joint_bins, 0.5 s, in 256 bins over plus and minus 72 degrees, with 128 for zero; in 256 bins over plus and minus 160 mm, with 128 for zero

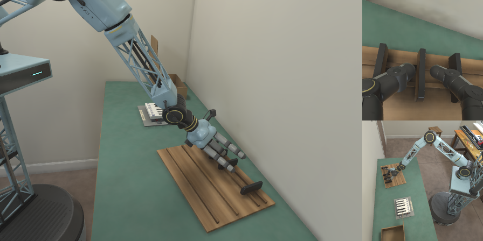R joints 13 61 24 93 -16 -12 57, 943 146 54, 64 33 -69, 59 -79 17, 22, tips 0 -24 176, 30 125 157, 0 22 178, -30 125 157. Torso joints 580. Base. Camera 879 -593 555, -12 87 -47, 98 18 10

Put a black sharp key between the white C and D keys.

128 128 128 128 128 128 128 9 128 134 128 128 128 128 128 121 128 128 128 128 128 128 128 128
